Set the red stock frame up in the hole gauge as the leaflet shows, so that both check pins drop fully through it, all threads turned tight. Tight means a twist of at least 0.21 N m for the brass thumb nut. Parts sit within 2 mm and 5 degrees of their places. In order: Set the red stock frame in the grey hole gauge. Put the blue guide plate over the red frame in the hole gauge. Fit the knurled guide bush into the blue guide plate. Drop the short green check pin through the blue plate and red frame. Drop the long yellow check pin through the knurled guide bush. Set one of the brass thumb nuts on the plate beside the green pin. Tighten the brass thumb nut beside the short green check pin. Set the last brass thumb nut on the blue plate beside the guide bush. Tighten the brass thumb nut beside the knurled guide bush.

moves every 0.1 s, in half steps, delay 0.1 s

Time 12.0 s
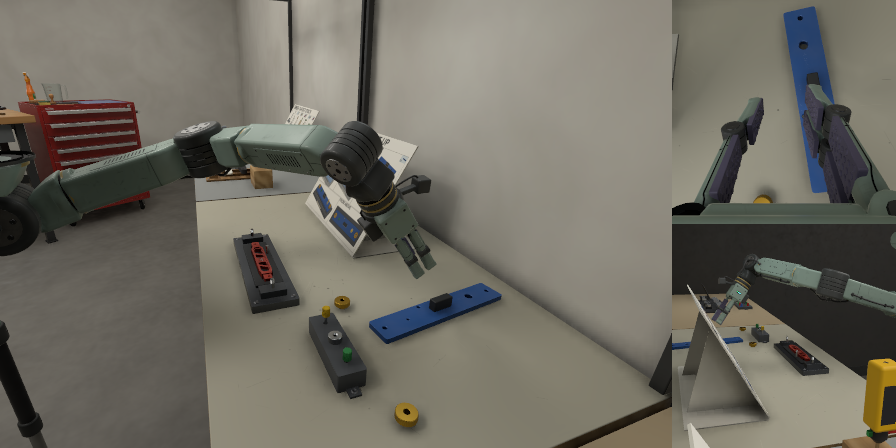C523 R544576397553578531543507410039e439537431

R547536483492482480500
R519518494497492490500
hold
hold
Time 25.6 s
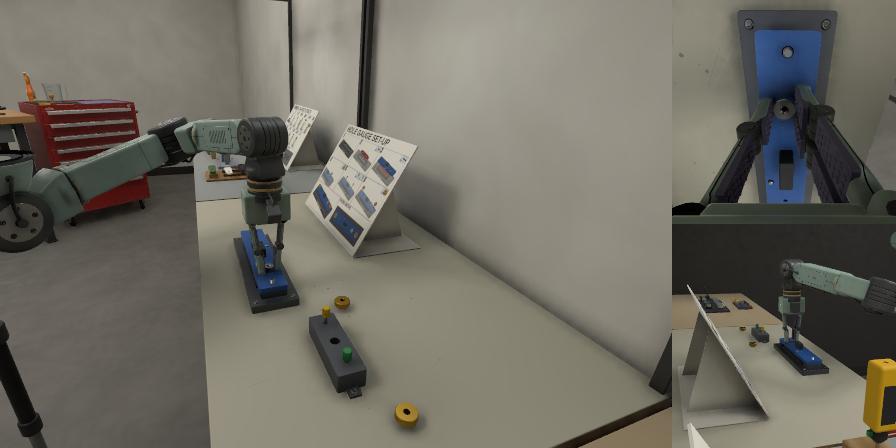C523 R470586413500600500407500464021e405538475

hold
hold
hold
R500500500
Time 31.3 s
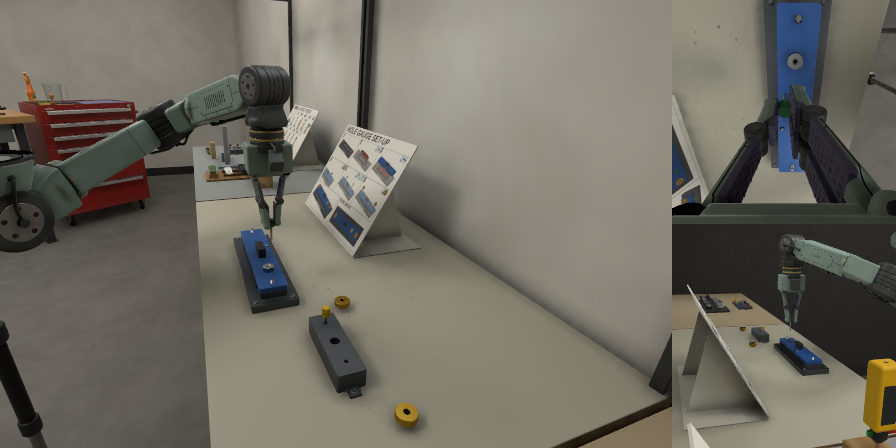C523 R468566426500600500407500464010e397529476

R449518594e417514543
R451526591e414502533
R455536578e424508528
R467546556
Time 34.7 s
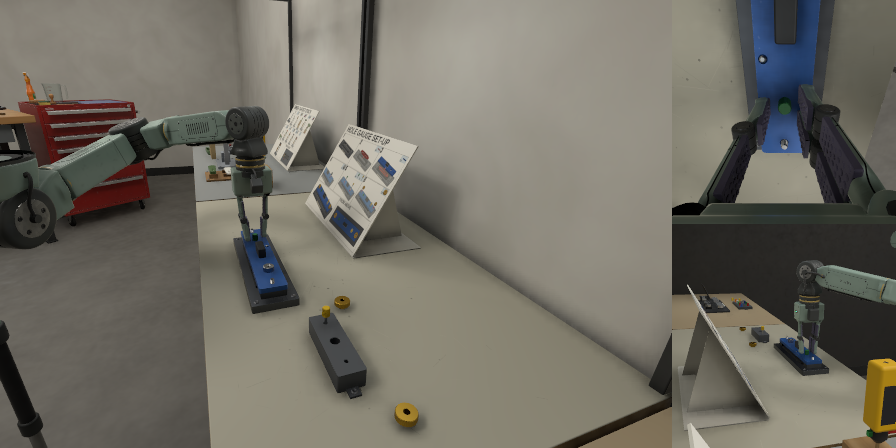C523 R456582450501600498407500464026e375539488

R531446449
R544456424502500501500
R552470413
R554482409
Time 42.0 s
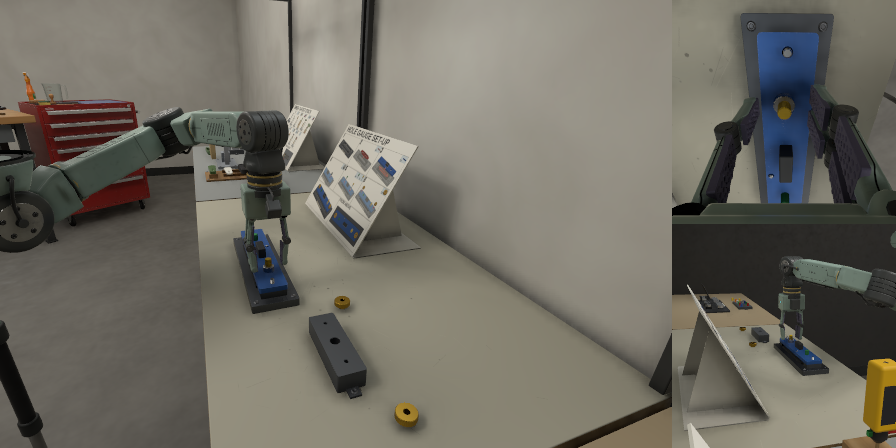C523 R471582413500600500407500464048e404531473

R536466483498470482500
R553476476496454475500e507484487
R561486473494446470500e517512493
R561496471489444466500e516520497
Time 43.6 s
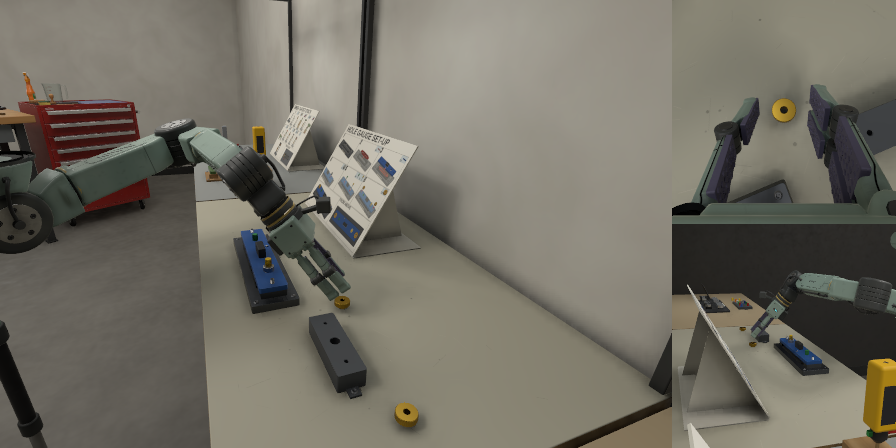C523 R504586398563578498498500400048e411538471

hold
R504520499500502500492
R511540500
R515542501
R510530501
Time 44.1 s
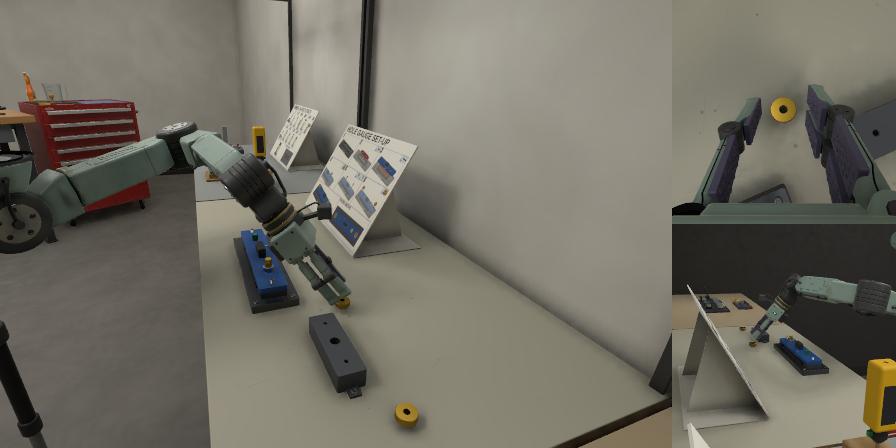C523 R505591398562578498497500400040e412541471

R504516501
R502506501
hold
hold
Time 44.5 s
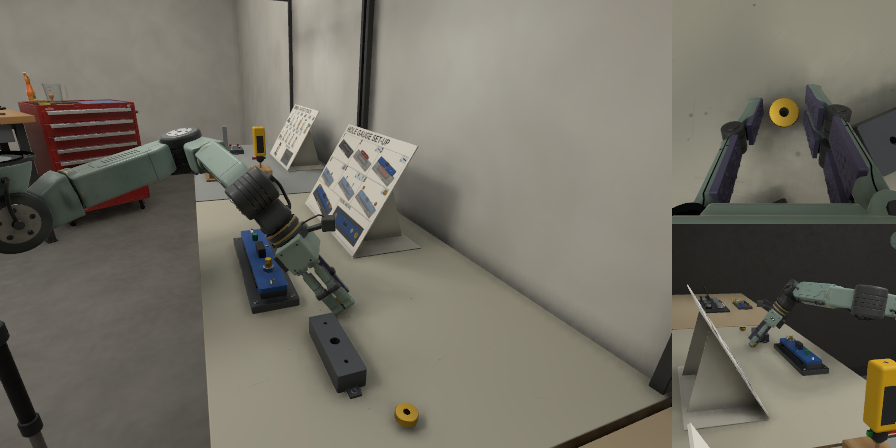C523 R506594398562578498497500400040e413543471

R500500500500500500460
hold
hold
hold
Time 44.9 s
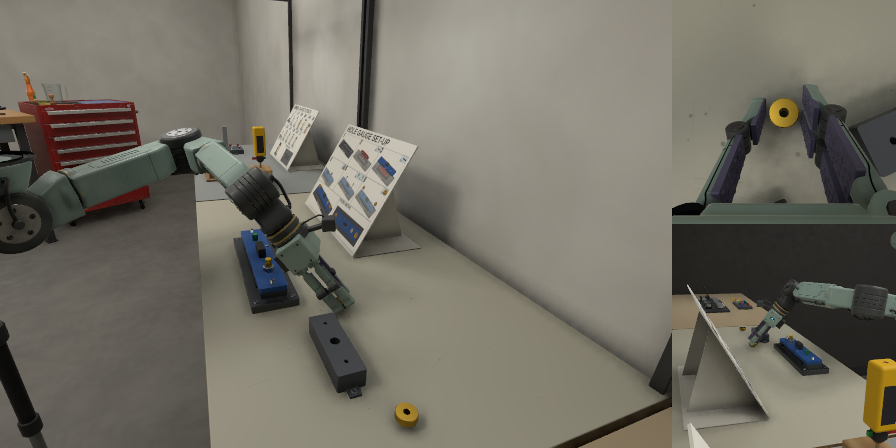C523 R506594398562578498497500400030e413543471

hold
hold
R500496500
R499478502500498500500
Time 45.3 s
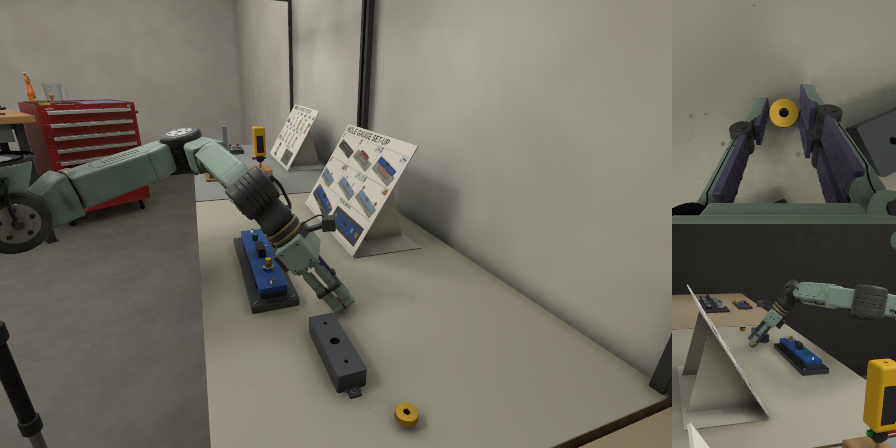C523 R506594398562578498497500400029e413542471

R495456507500494500500
R480436520499490502500
R465428538499486502500
R448434558499484502500
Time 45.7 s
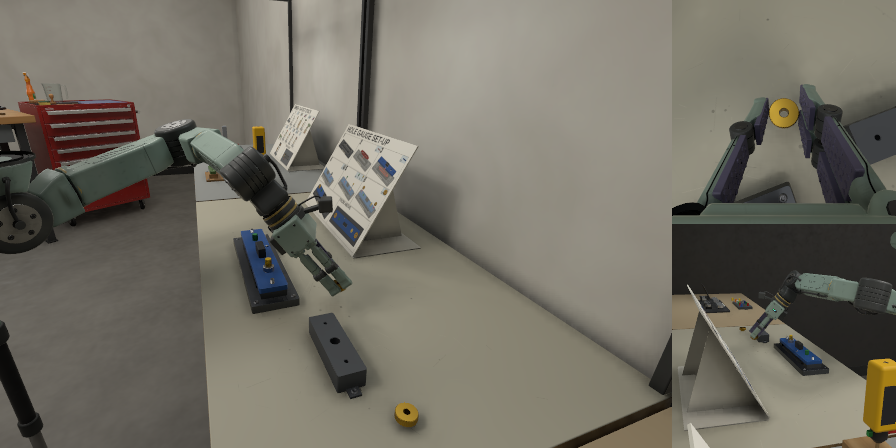C523 R502582402562578502503499400029e408536472

R436450573501480503500
R428464583501478503500
R426476582501478504500
R423484585501476503500
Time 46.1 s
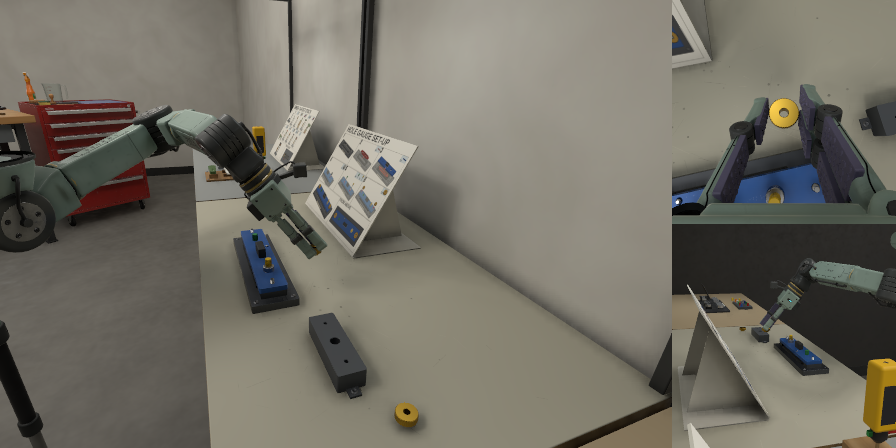C523 R488573418560579511518500402029e392531480

R422490587499476502500
R422496587500476500500
R422500587500476500500
R425504586502476501500
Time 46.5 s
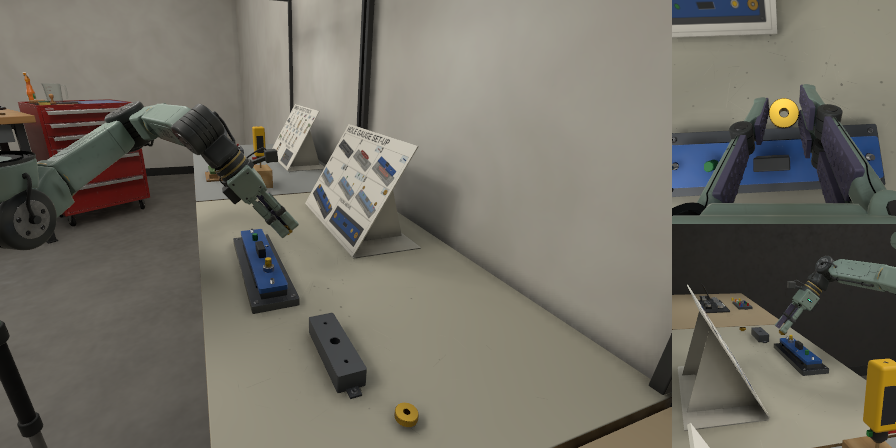C523 R472572436558579521534499406029e371531486

R422508587502478501500
R423514585500480500500
R426522582501480498500
R442532566501484498500
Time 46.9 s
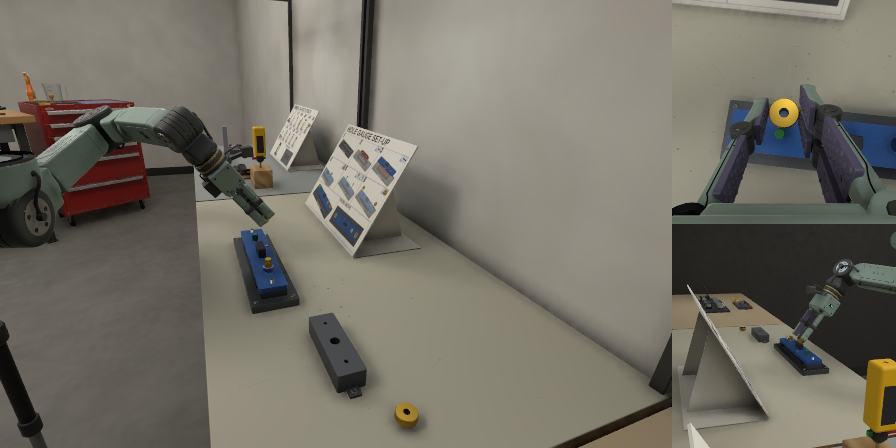C523 R456575454555578529548499412029e349536488

R457540548503488499500
R479528524502492501500
R493510508
hold
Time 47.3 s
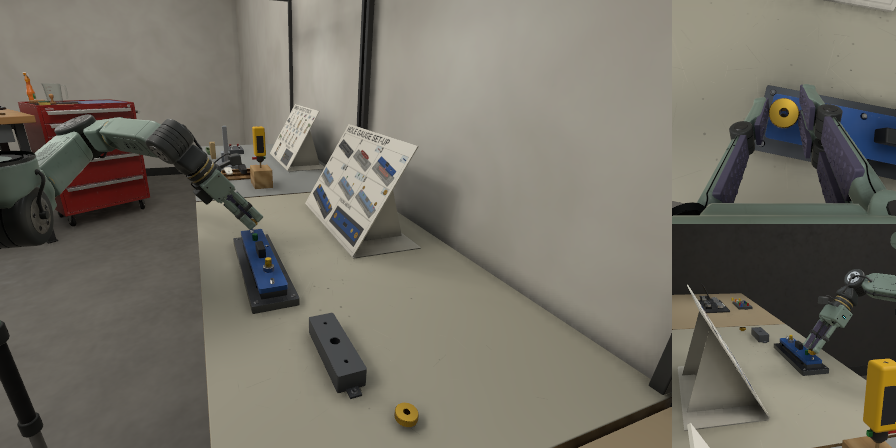C523 R450580461553578534553500415029e342540488

hold
R500506500
R500510500
R500514500
R500512500
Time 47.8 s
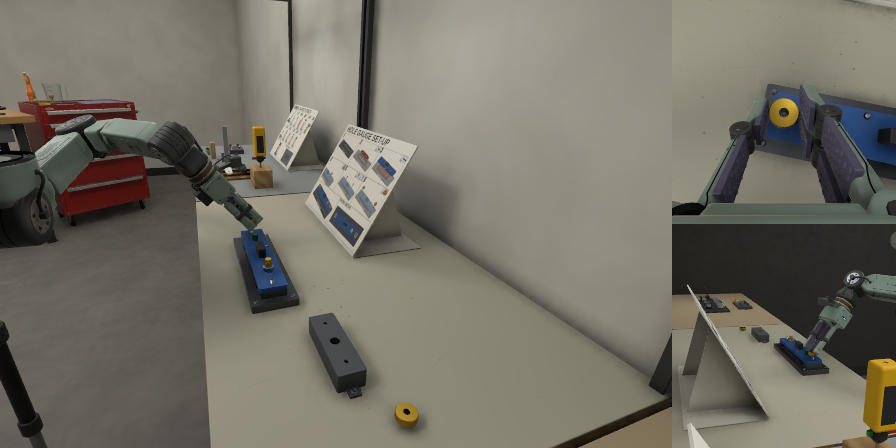C523 R450582461553578534553500415029e342540488

R500508500
hold
hold
R500502500500500500510
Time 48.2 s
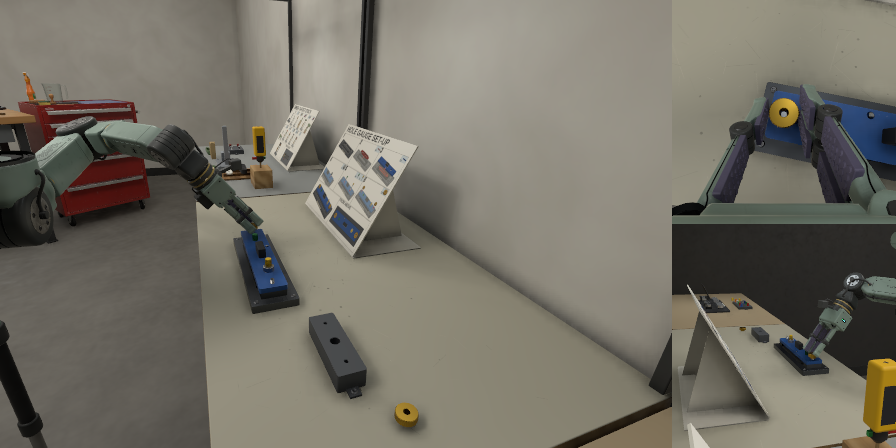C523 R450583461553578534553500415029e342541489

R500502500500500500506
hold
hold
R500500500496488505500
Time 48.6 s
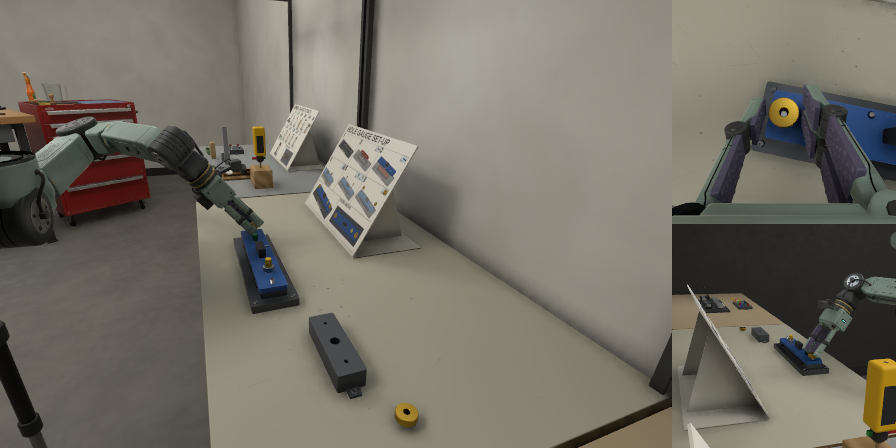C523 R450583461553578534553500415035e342541489

R502500501489464513500
R504502499483442519500
R504502499475428523500
R503502499469420523500
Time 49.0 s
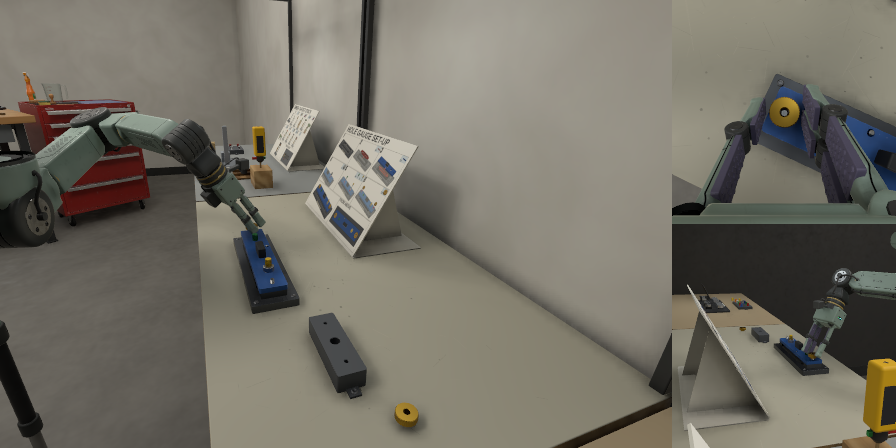C523 R451584461530587538580499440035e358533488

R502502501464416517500
R504502501462412512500
R501502503462410506500
R502502501464406500500
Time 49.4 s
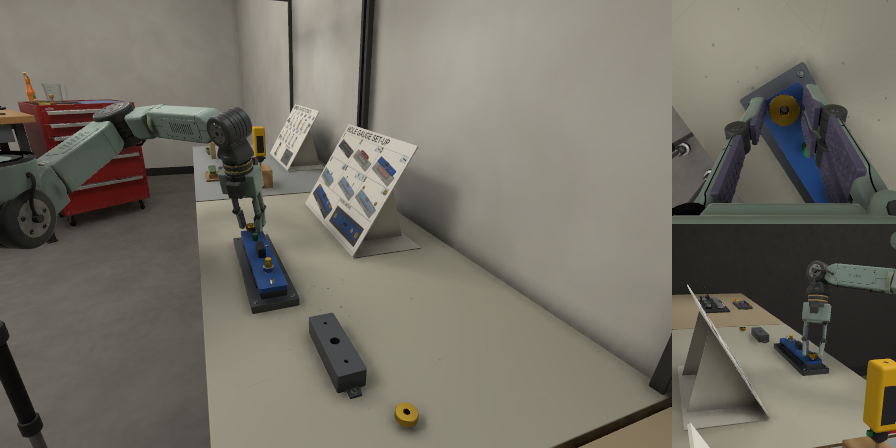C523 R451584461501598522600499499035e369531486

R499502502470404496500
R501502503476402491500e483512507
R499500502483400490500
R500500500490418492500
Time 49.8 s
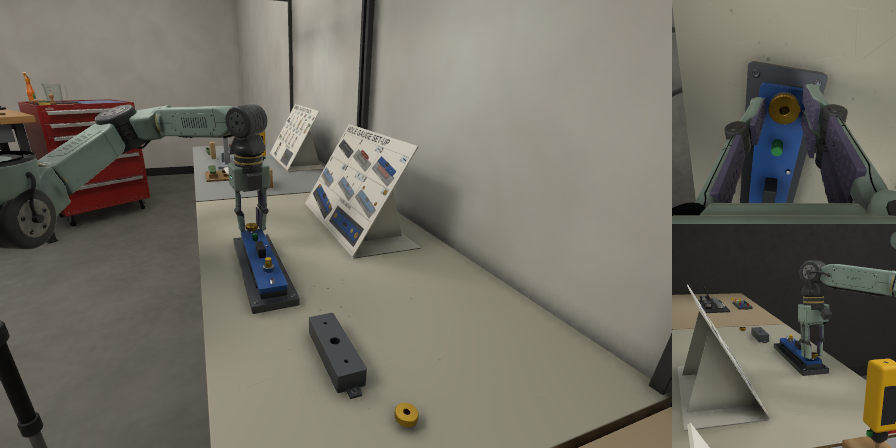C523 R451584461498600502576500565035e367533487

R500500500497458497500
hold
hold
hold
R500500500501508498487
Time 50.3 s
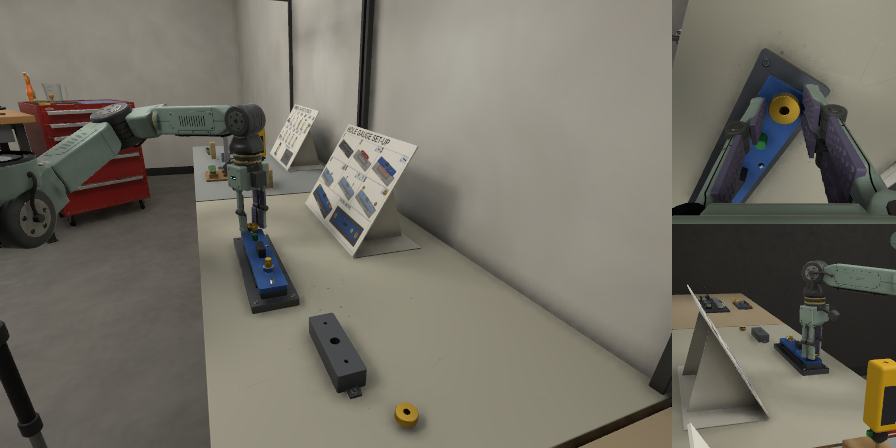C523 R451584462499600500563500578035e366532487

R500500500499520497500
R500500500498546499500
R500500500500572500500
R500500500500596500500e512534508
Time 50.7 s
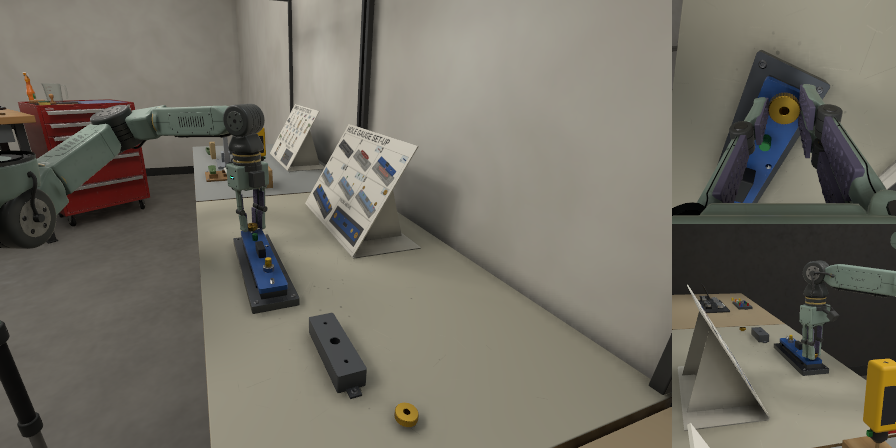C523 R451584462500600499580500561029e366535488

R500500500500608500500
R500500500500614500500e505516504
R500500500500614500490e500498500
R501500498500614500500
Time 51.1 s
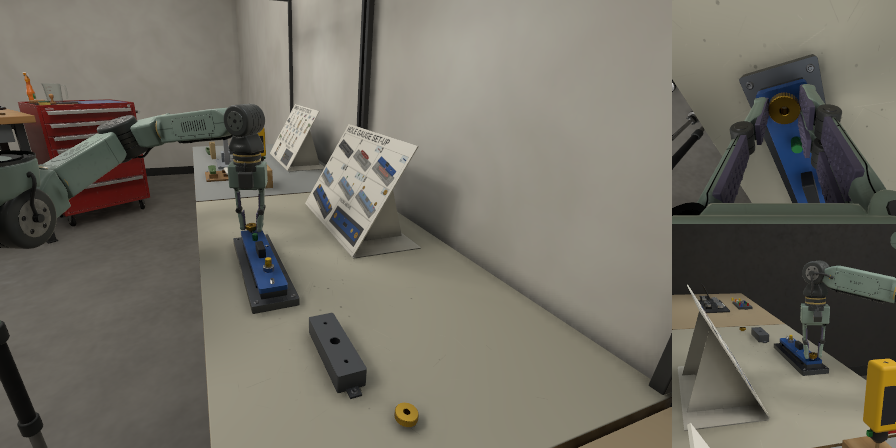C523 R451584462500600500599500488028e367539489

R501500498500616500500e498496499
R501500498500614500500
R500500500500614500500e500502500
R500500500498614499500e499492497
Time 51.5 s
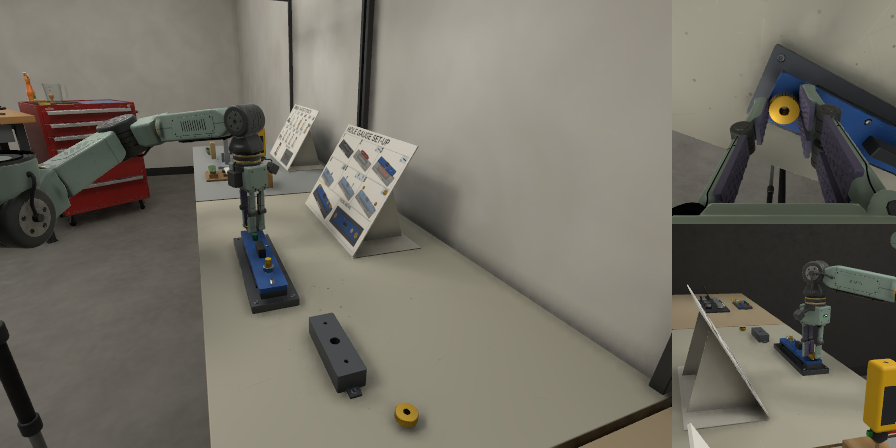C523 R451584462500600500558500418028e367539489

R500500500498614499500
R501500498500614500500e500500500
R501500498499616502500e503496499
R501500498499616502500
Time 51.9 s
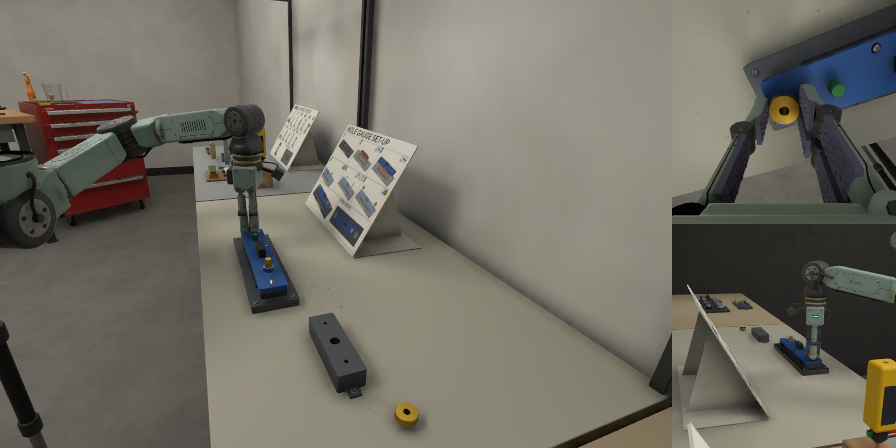C523 R452584462500600500478500402028e367538489

R500500500500614500500e498496499
R500500500498612499500e496494499
R500500500498614499500
R500500500499616502500e502502501
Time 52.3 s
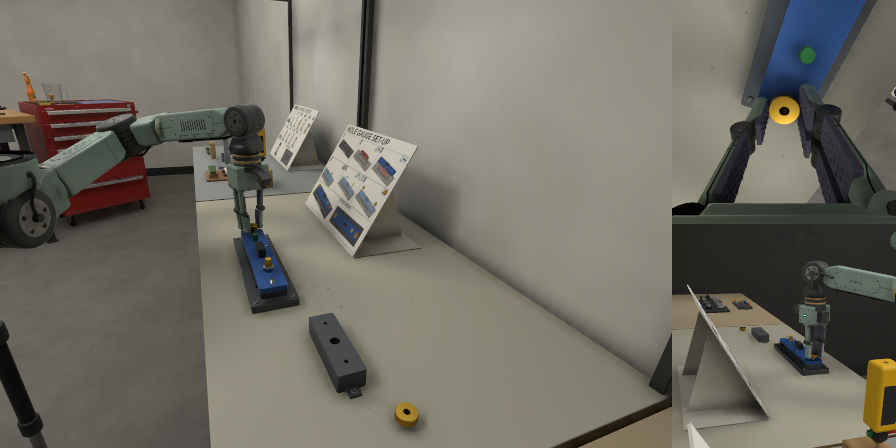C523 R452584462500600500413500450028e367540489

R500500500499614502500e500496500
R500500500500614500500e500500500
R500500500500614500500e498496499
R500500500500614500500
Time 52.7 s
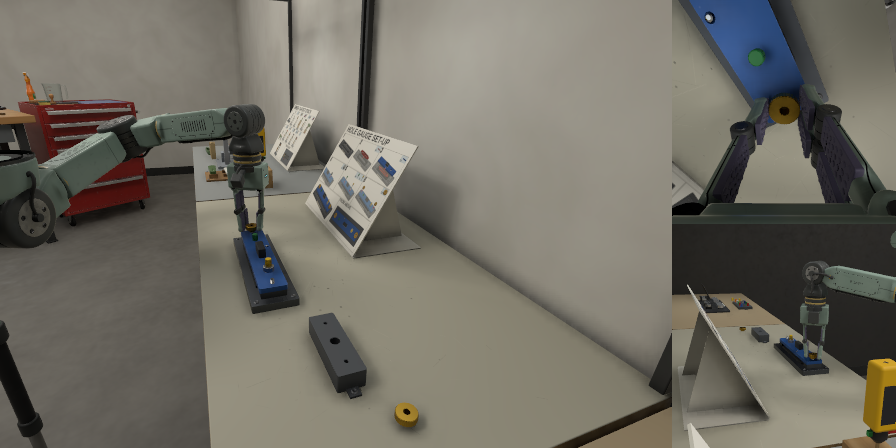C523 R452585462500600500405500531028e367539489

R500500500500614500500e500500500
R500500500500614500500e499492497
R500500500500614500500
R500500500500616500500
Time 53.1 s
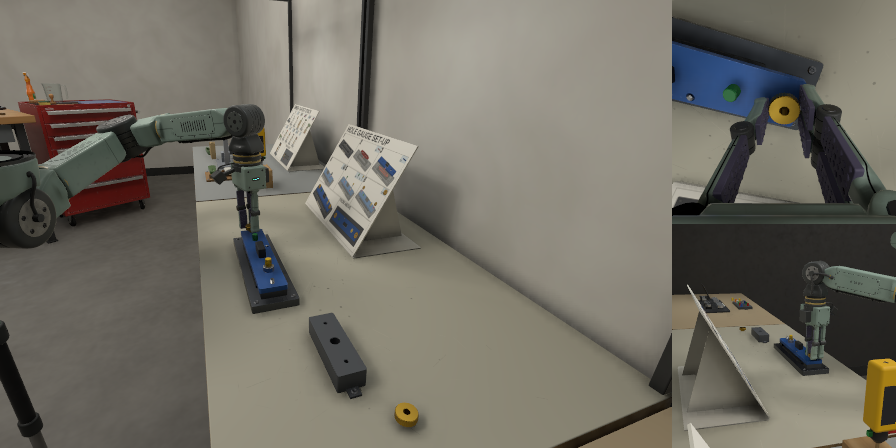C523 R451585461500600500458500591028e367540489

R500500500500606500500
R500500500500568500500
R500500500500526500500
hold
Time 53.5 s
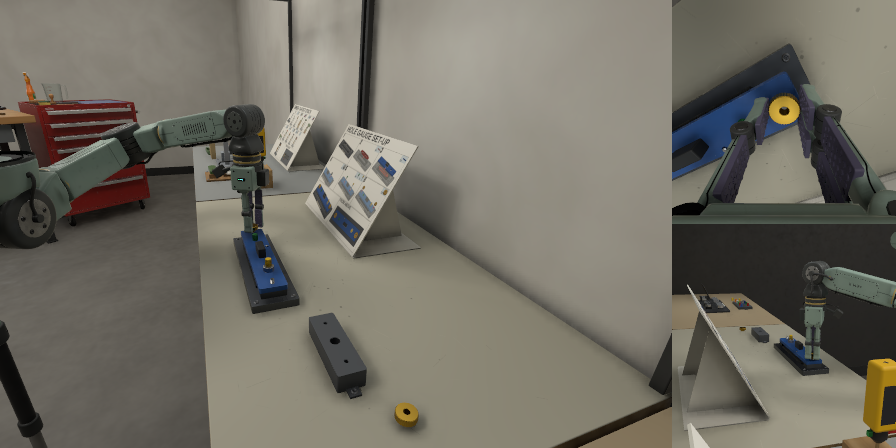C523 R451585462500600500518500598028e368544490

hold
R500500500500484500510
R500500500500464500506
R500500500500430500500
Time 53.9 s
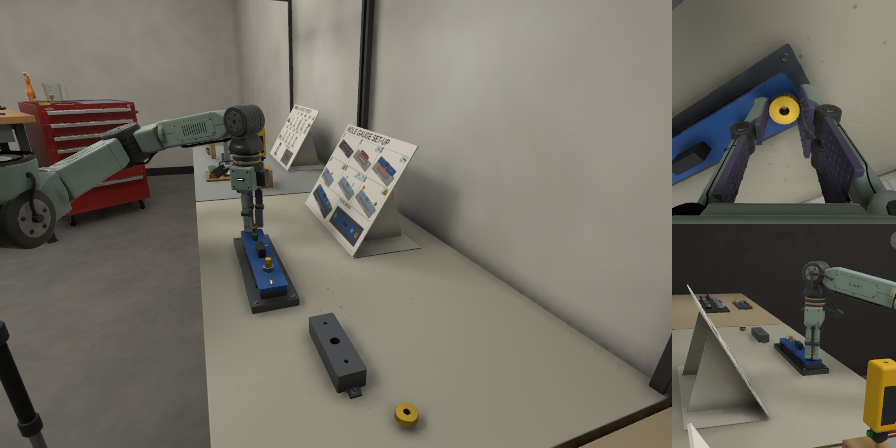C523 R451585462500600500511500599028e368543490

R500500500500400500500
R500500500500382500500
R500500500500382500500e491460490
R500500500500378500500
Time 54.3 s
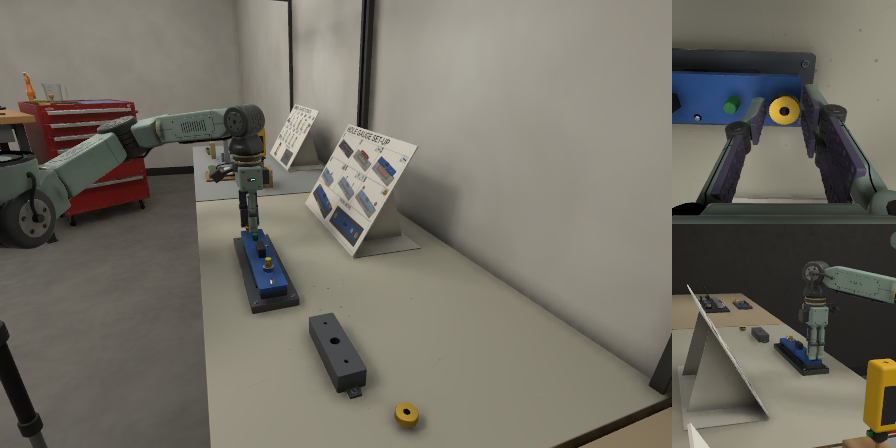C523 R452585461500600500443500582034e366536488

R500498500500378500500
R500500500500380500500
R499500502500380500500e496482494
R500500500500380500500e497490497
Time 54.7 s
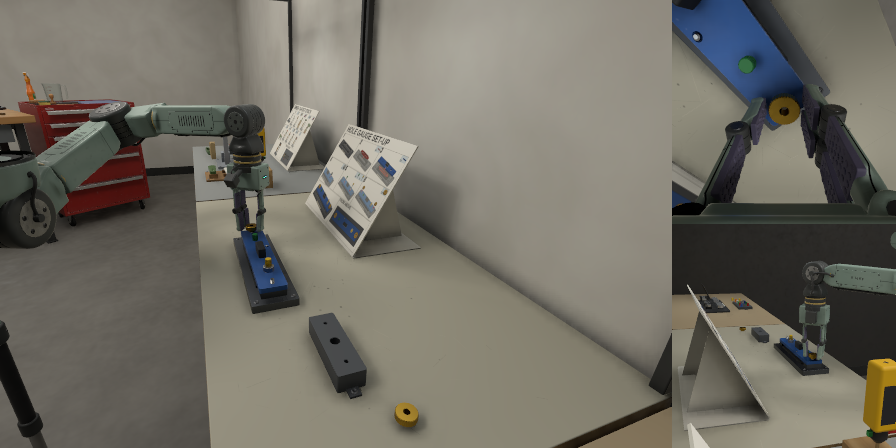C523 R451585461500600500400500509034e365529486

R500500500500380500500e497502501
R500500500500380500500e497502501
R500500500500380500500e498498499
R500500500500380500500e500500500
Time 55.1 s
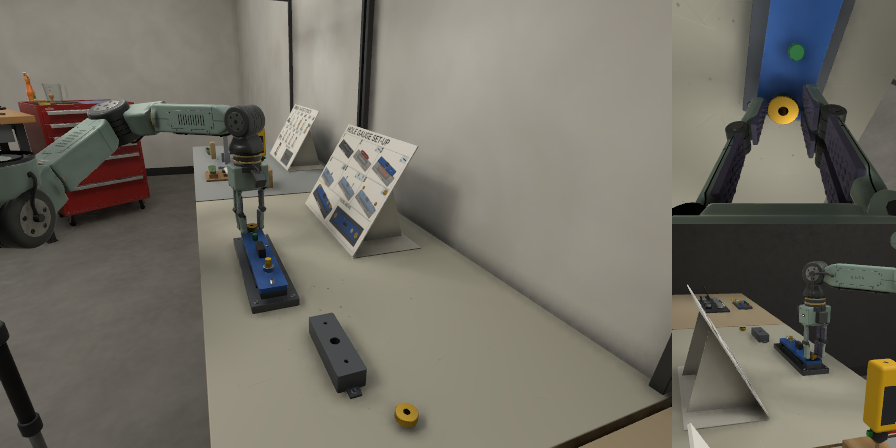C523 R451585461500600499429499429034e365529486

R500500500502378501500e500500500
R500500500502380501500e501506503
R500500500500382500500
R500500500500378500500e499504502
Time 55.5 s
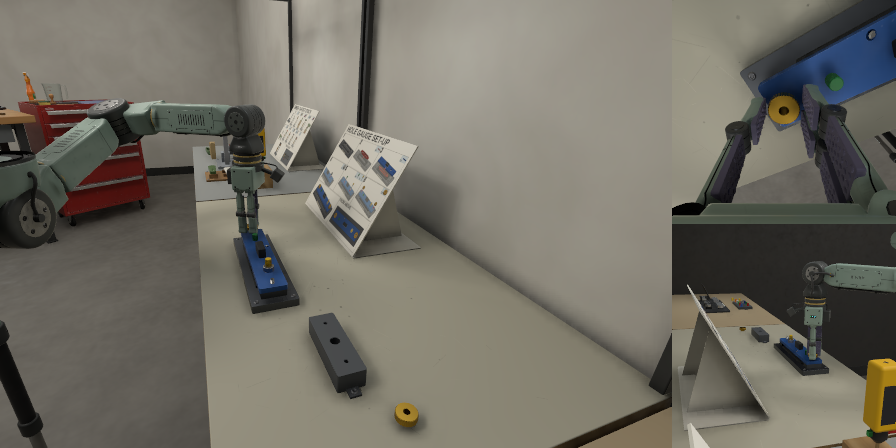C523 R451585461500600500510500400034e365529486

R500498500500380500500
R500500500500382500500e501508503
R500500500502382501500e500500500
R500502500500380500500e502504501
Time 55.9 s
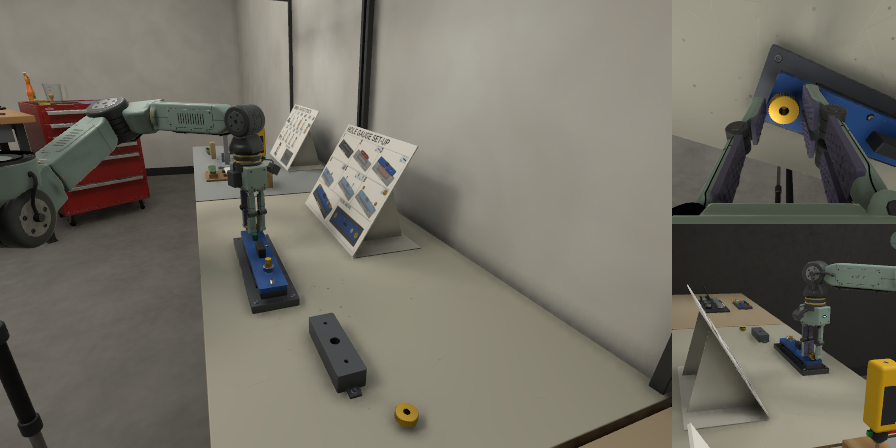C523 R451585461500600499582500443034e365529486

R500500500500378500500e501496498
R500500500500378500500e501506503
R500500500502378501500e502500501
R500500500500382500500
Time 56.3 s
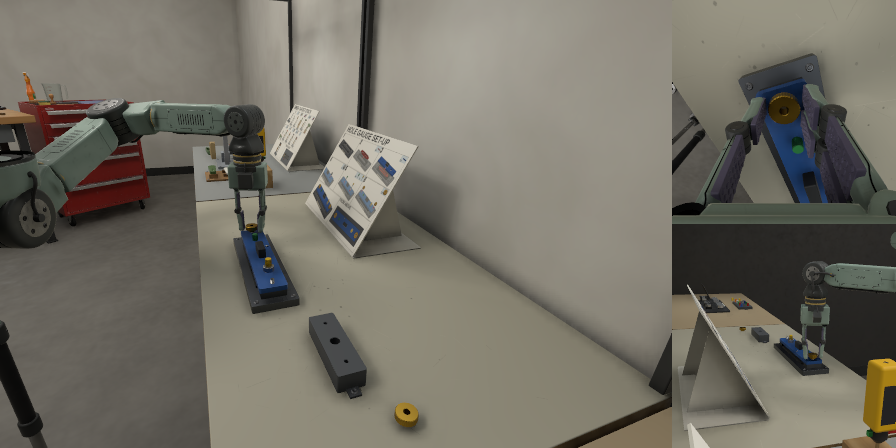C523 R452585462500600500596500527034e365529486

R500500500500388500500
R500498500500426500500
hold
R500500500500494500500
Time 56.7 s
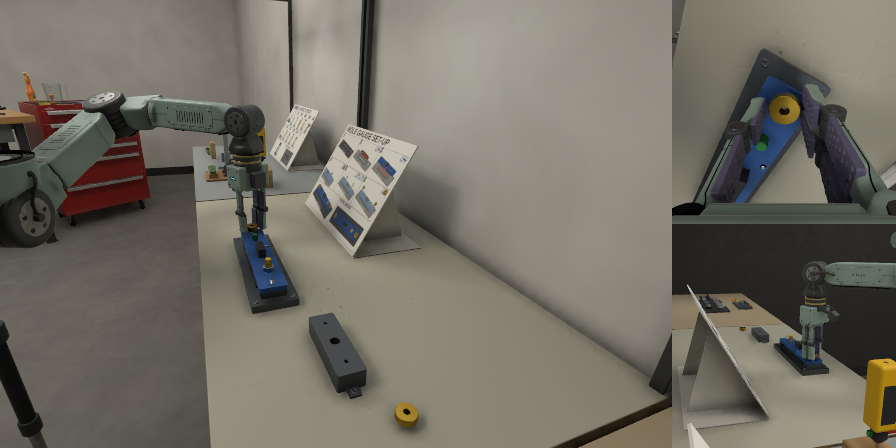C523 R452584461500600500561500579034e364524484

hold
hold
R500500500500510500488
R500500500500522500500
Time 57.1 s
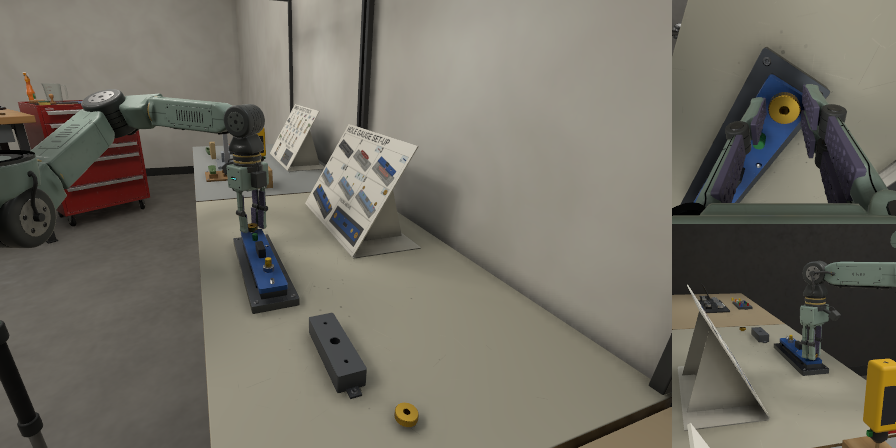C523 R452585461500600500561500580034e364524484

R500500500500546500500
R500500500500572500500
R500500500500594500500e505540515
R500500500500608500500
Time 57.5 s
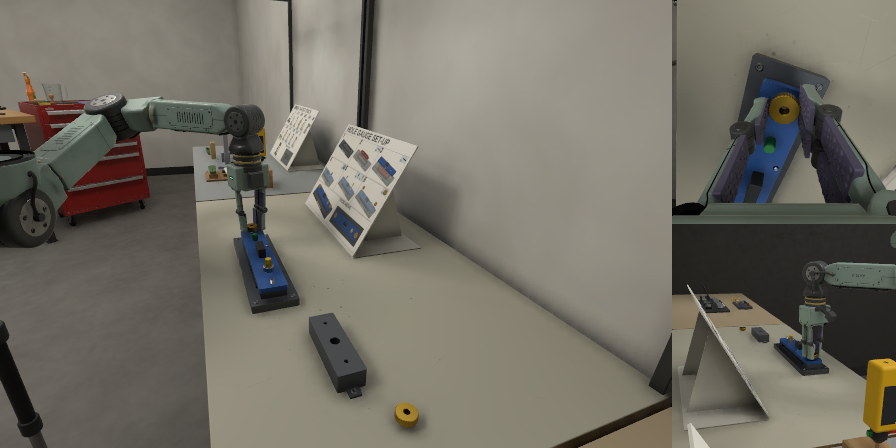C523 R451585461500600500587500549028e365529486

R500500500500614500490
R500500500500616500500
R500500500500612500500
R500500500499614502500
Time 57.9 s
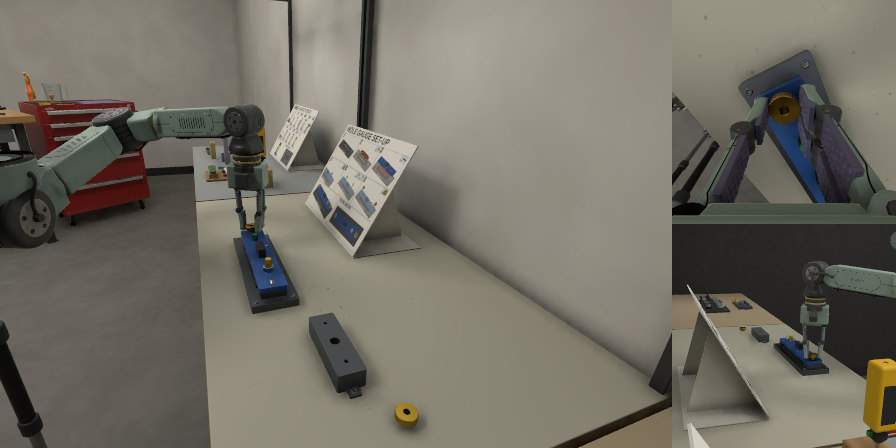C523 R451585462500600500595500470028e366537488

R500500500499614502500e506510502
R500500500498616499500e502504501
R500500500498614499500
R500500500500616500500e500500500
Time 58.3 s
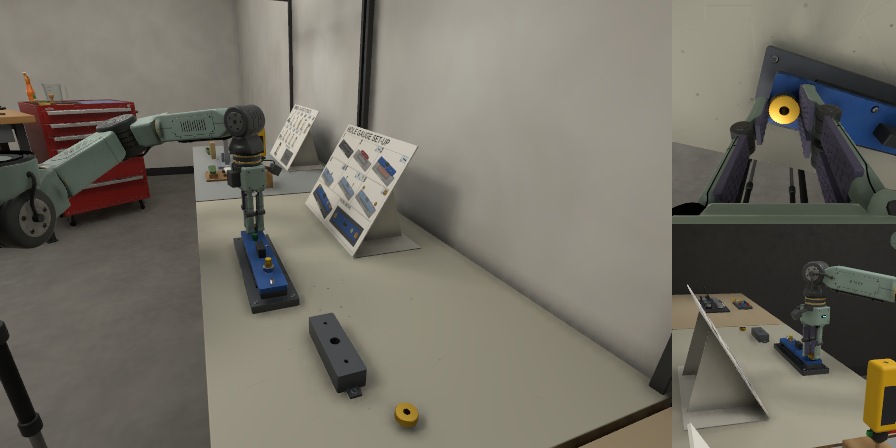C523 R451585462500600500542500409028e367540489

R501500498500616500500e503498499
R501500498500616500500e502504501
R501500498500616500500e498496499
R500500500500616500500
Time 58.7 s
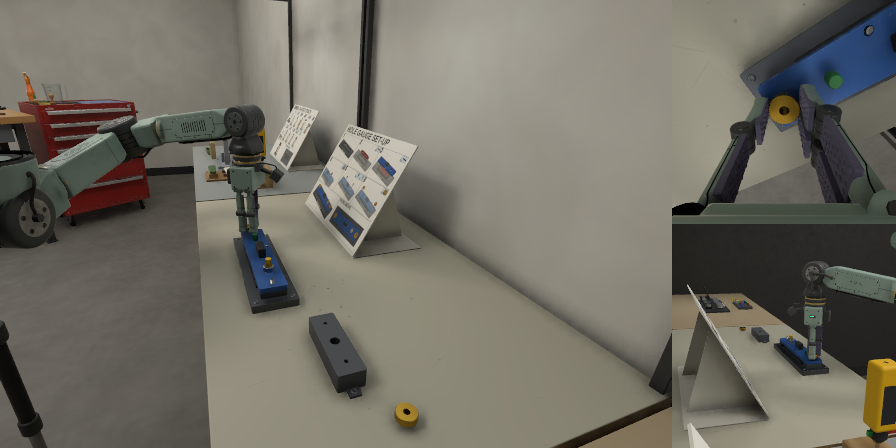C523 R451585462500600500461500408028e367539489

R500500500499614502500e498496499
R500500500499612502500e499490497
R501502498500614500500
R501502498500616500500e502504501
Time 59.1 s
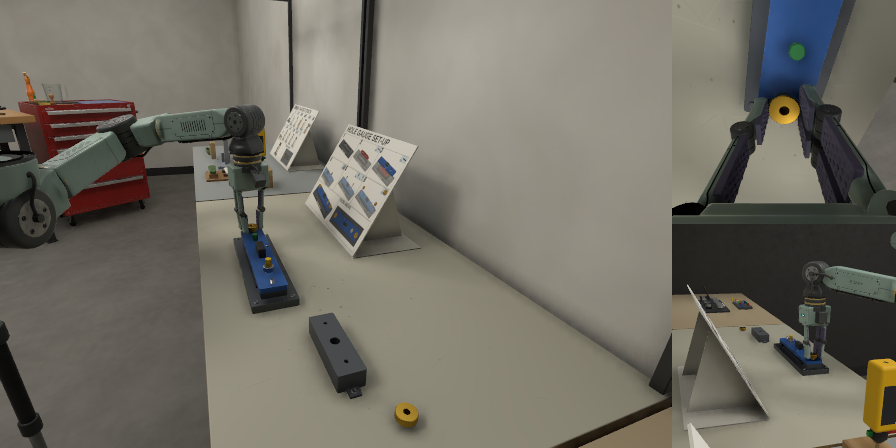C523 R452585462500600500406500466028e367539489

R500502500499616502500e500498500
R500502500499616502500
R500502500499616502500e498496499
R500502500499616502500e498494499
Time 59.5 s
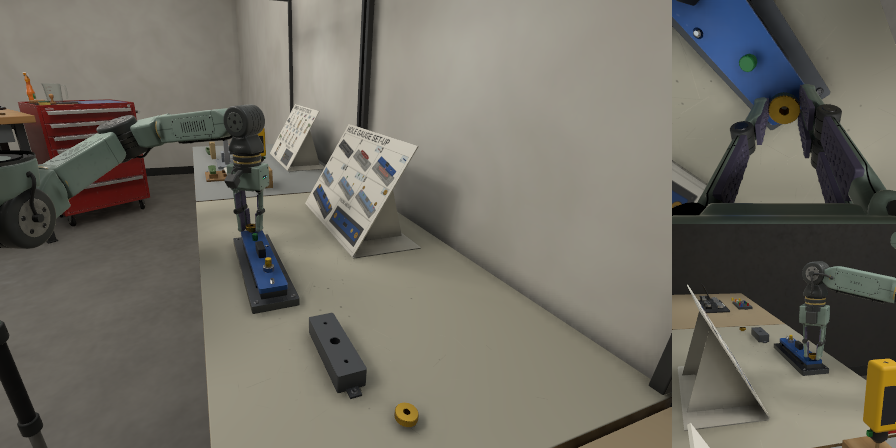C523 R452585462500600500411500546028e367540489

R500502500500616500500
R500502500500614500500e500500500
R500502500500616500500e501496498
R500502500500608500500
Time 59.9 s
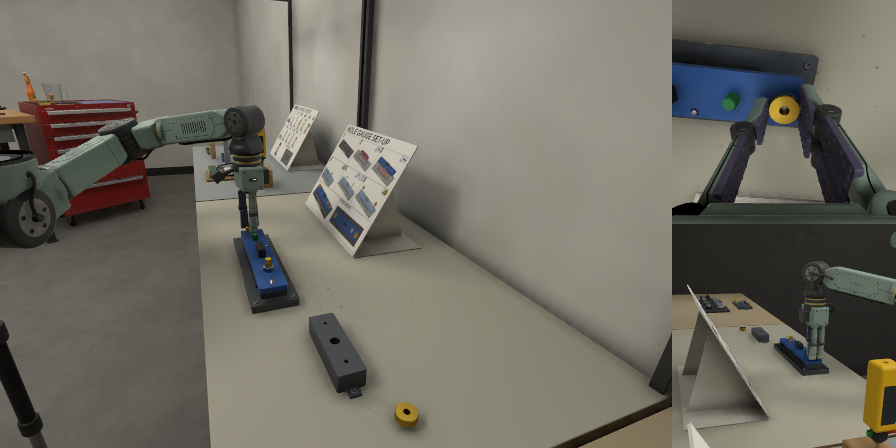C523 R452585462500600500475500597028e367539489

R500502500500570500500
hold
hold
hold
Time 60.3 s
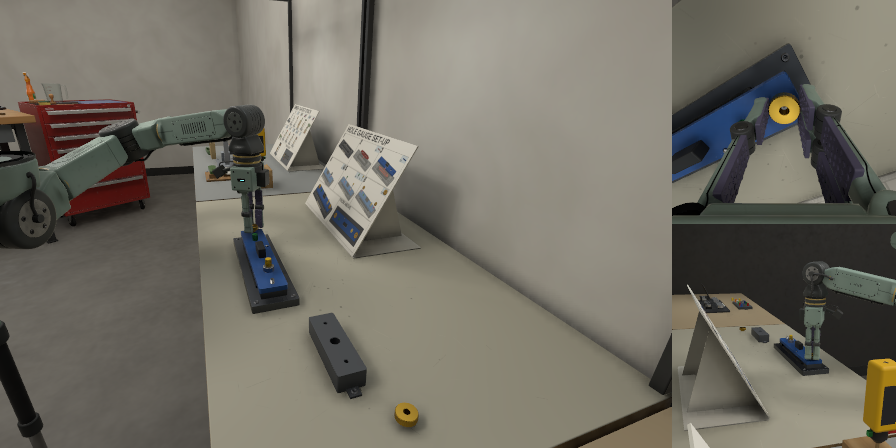C523 R452585462500600500516500599028e367541489

R500500500500484500510
R500500500500464500506
R500500500500430500500
R500500500500398500500
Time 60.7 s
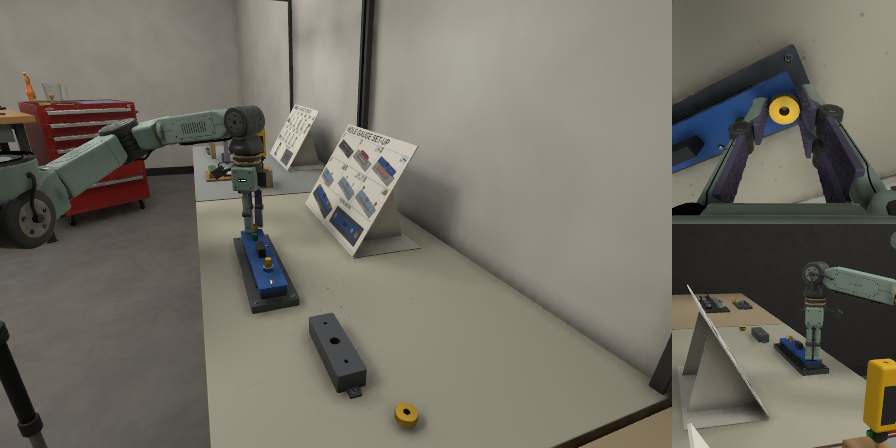C523 R452585461500600500498500600034e367540489

R500500500500382500500
R500500500500382500500
R500500500500382500500e491458488
R500500500500382500500
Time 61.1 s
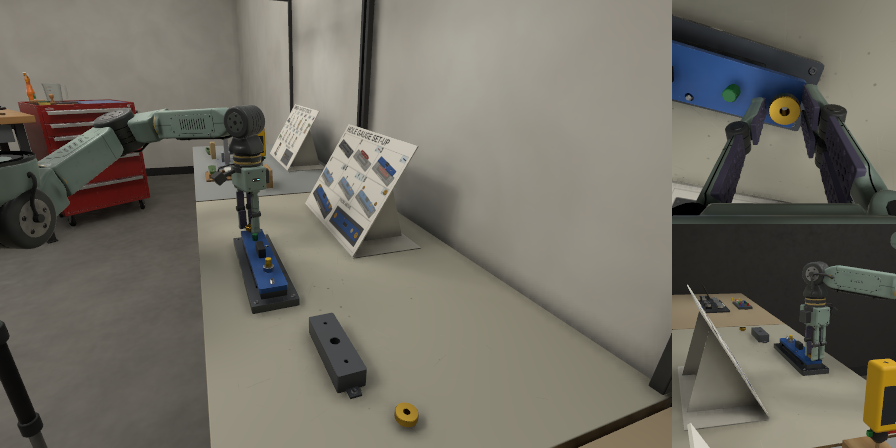C523 R452585461500600500424500565034e365532487

R500498500500382500500e498486495
R500498500500380500500
R500500500500378500500e499504502
R500500500500382500500e499502502
